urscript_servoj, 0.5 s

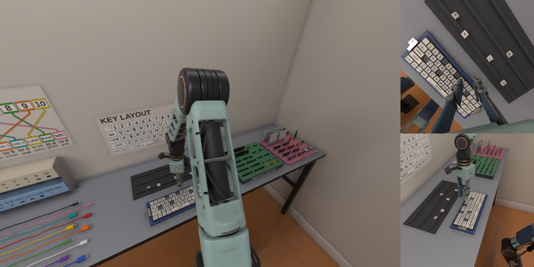R joints 26 35 12 110 -13 36 -61, 471 -124 64, -1 0 -100, 83 -56 -1, 25. Torso joints 360. Camera -8 84 716, 68 -47 -56, -57 -82 0
servoj([0.4471, 0.6178, 0.2172, 1.9270, -0.2210, 0.6312, -1.0592])
rq_move(208)
set_torso([0.360])

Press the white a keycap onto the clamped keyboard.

servoj([0.3218, 0.7787, 0.0550, 1.5729, -0.0588, 0.7956, -0.5514])
